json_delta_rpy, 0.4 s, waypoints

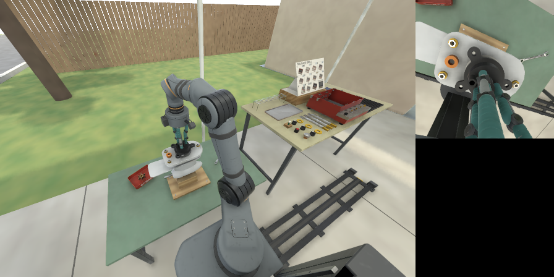R 539 15 364, 2 1 -100, 91 -41 1, 28. Base. Camera 11 131 865, 66 -34 -67, -45 -89 0

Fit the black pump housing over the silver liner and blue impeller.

{"arm": {"position": {"x": 0.4, "y": 0.1, "z": -16.1}, "rotation": {"roll": -0.6, "pitch": 0.8, "yaw": -0.1}, "grip": 0.00}, "base": {"forward": 0.1, "left": 0.1, "turn_left": 0.0}}
